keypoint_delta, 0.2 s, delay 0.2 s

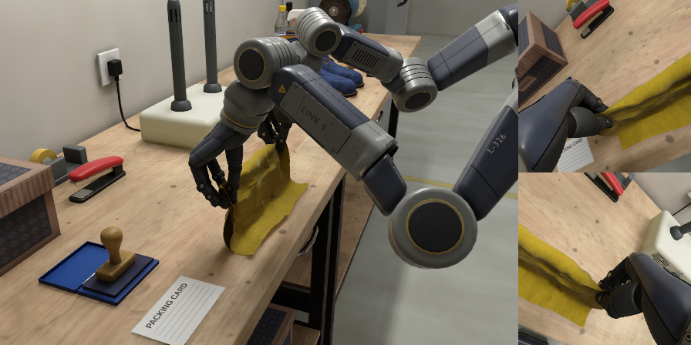R 34 374 898, 19 98 -7, -91 21 36, 0, tips 16 40 123, 22 51 126, 5 47 125, -13 47 122, -28 49 109. L -49 376 697, 19 98 -8, 91 -21 -37, 0, tips 15 -44 125, 23 -54 127, 3 -51 127, -11 -44 120, -27 -49 110. Camera 466, 0 43 90, 100 0 0

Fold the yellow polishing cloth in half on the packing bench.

R438540528524491489525495488t504532483i496476488m500489493r500500500l500501500 L438539526530489487523497490t505462479i496526488m502514492r500500500l500500500
